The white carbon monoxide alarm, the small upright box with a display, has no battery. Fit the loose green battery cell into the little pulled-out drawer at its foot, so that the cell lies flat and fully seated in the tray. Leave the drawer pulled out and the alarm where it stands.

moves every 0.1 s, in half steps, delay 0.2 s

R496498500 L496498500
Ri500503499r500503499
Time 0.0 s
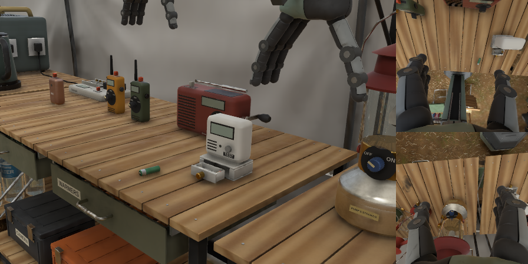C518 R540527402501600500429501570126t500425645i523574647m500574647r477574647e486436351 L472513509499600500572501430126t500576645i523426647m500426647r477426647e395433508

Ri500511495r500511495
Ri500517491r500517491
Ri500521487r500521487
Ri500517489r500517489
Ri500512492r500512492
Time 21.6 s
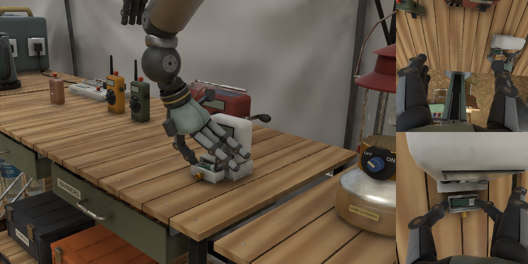C518 R507583466540590514572478435049t500465645i523594636m500532646r477599633e509476405 L472513509499600500572501430126t500576645i523426647m500426647r477426647e395433507

Rt500509499m500488498r500494504
Rt500501500i500513490m500500501r500506495
Rr500509493
Rr500510492
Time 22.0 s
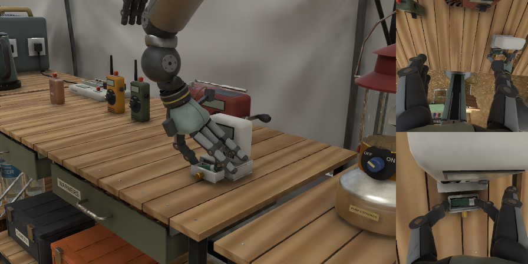C518 R507583466540590514572478435049t500466645i523587641m500532646r477590639e509476405 L472513509499600500572501430126t500576645i523426647m500426647r477426647e395433507

Rr500507494
Rm500497499
R498498500502500502500t500502500i500504497
R500500500504500504500
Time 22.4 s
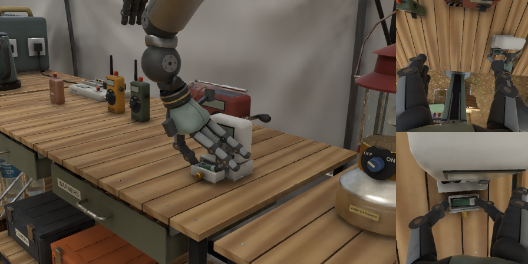C518 R507583466540590514572478435051t500465645i523597634m500534647r477601630e509476405 L472513509499600500572501430126t500576645i523426647m500426647r477426647e395433507

R500500498506500505500i500504496m500496499
R498500498506500505500t500499500i500503497m500499500
Rt500496500m500502500
Rm500503500
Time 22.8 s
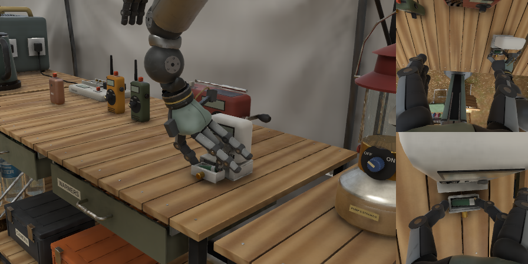C518 R507584465538591516573482434051t500465645i523601631m500534647r477602629e510476401 L472513509499600500572501430126t500576645i523426647m500426647r477426647e395433507

Rt500496500m500504500
Rt500498500
R498498500m500503500
hold
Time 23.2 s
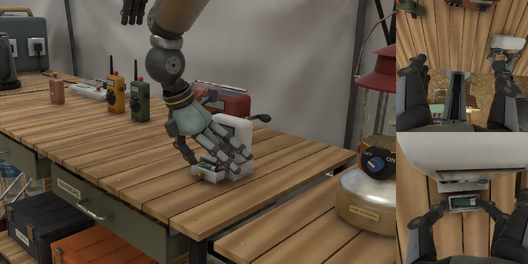C518 R507584465537591517573483434058t500461645i523602629m500537647r477602629e510477400 L472513509499600500572501430126t500576645i523426647m500426647r477426647e395433507

R498496502498500498500
R496496502496500496500m500500499
R496496504495500493500m500499500
R496496504495500493500
hold
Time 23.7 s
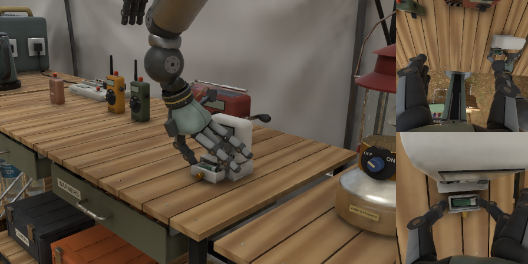C518 R507584466539591515573480434059t500461645i523602629m500538646r477602629e510476401 L472513509499600500572501430126t500576645i523426647m500426647r477426647e395433507

hold
hold
Rt500504500m500497500
Rt500505500m500495500
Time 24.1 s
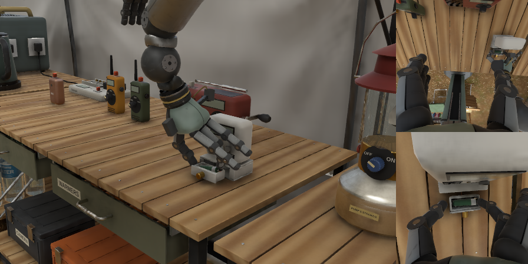C518 R507583466541590514572477435059t500461645i523602629m500537646r477602629e509476405 L472513509499600500572501430126t500576645i523426647m500426647r477426647e395433507

Rm500495500
Ri500499501m500495499r500499501
Rt500505499i500495504m500491499r500495504
Rt500506499i500494505m500491499r500494505
Rt500501500i500501499m500500501r500501499
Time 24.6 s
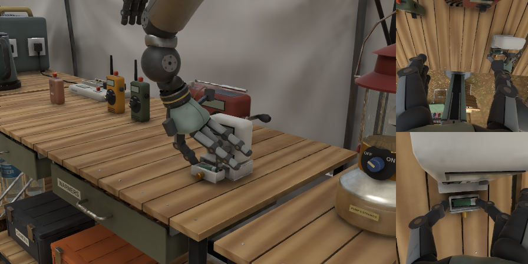C518 R507583466541590514572477435051t500465645i523602629m500534646r477602629e509476405 L472513509499600500572501430126t500576645i523426647m500426647r477426647e395433507

hold
Rt500499500
hold
hold
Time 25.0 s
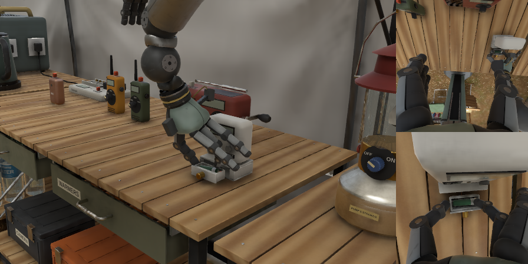C518 R507583466541590514572477435047t500467645i523600631m500531647r477600631e509476405 L472513509499600500572501430126t500576645i523426647m500426647r477426647e395433507

R496498500504500502500t500498500m500502500
R494498501505500507500
R494500501505500507500
R496500502505500507500
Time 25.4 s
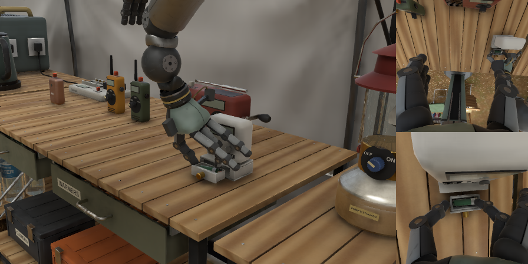C518 R506583466539591515572480434049t500466645i523602629m500532647r477602629e509476404 L472513509499600500572501430126t500576645i523426647m500426647r477426647e395433507

R496500500506500505500
R496500500504500504500
R498500500504500504500
R498500500504500504500m500499499
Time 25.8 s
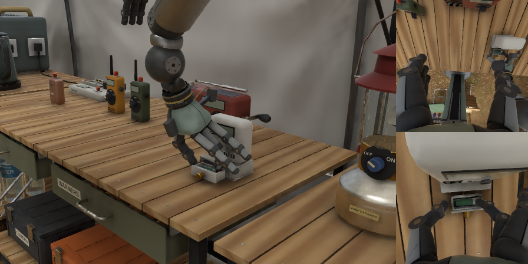C518 R506584466535592518573485434052t500465645i523602629m500534647r477602629e510477399 L472513509499600500572501430126t500576645i523426647m500426647r477426647e395433507

hold
hold
hold
R496486500t500496500m500503500
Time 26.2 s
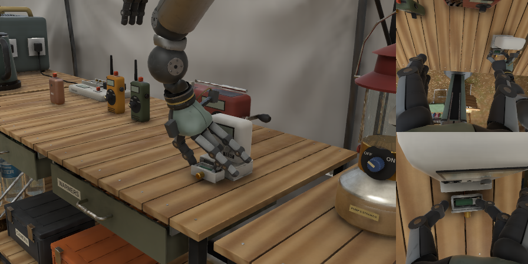C518 R506584466533592520574488433052t500465645i523602629m500534646r477602629e511478396 L472513509499600500572501430126t500576645i523426647m500426647r477426647e395433507

R497470494t500493500m500508500
R505450474504500502500t500490500m500511500
R511438449506498505500t500491500
R520436430507498507500t500493500
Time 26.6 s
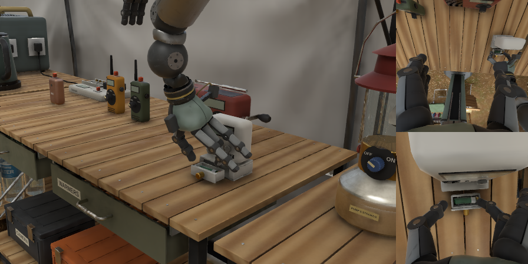C518 R506580465533592520574489433060t500461645i523602629m500539646r477602629e511476395 L472513509499600500572501430126t500576645i523426647m500426647r477426647e395433507

R522440422507500509500
R520450430507500509500
R516458445505500507500
R510472463
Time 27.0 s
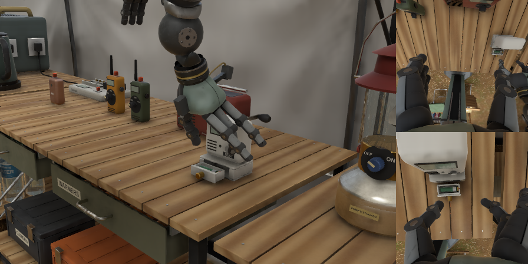C518 R510567450528593526574496433074t500454645i523602629m500545646r477602629e509473370 L472513509499600500572501430126t500576645i523426647m500426647r477426647e395433507

R504482478502500502500
R501490490
hold
hold
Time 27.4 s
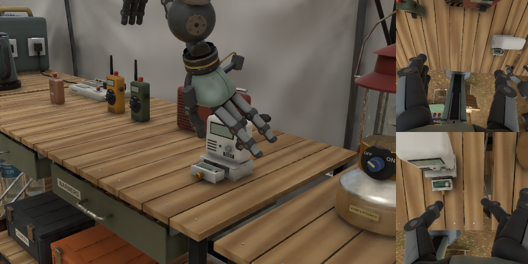C518 R512562443525593528575500433075t500453645i523602629m500545646r477602629e505476354 L472513509499600500572501430126t500576645i523426647m500426647r477426647e395433508

hold
hold
hold
hold
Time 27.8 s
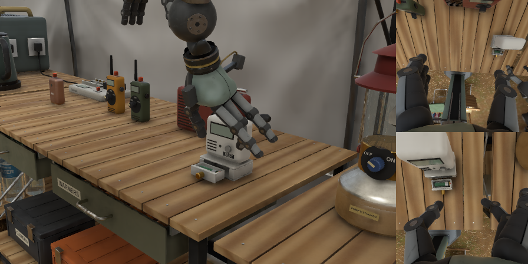C518 R512562443525593528575500433075t500453645i523602629m500545646r477602629e505476353 L472513509499600500572501430126t500576645i523426647m500426647r477426647e395433508

hold
hold
hold
hold
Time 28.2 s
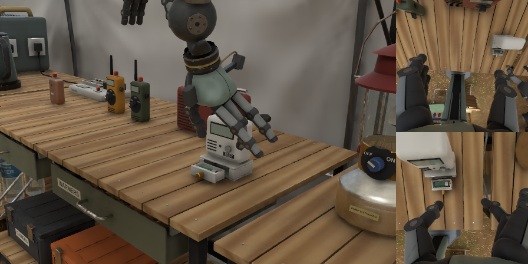C518 R512562443525593528575500433075t500453645i523602629m500545646r477602629e505476353 L472513509499600500572501430126t500576645i523426647m500426647r477426647e395433507

done
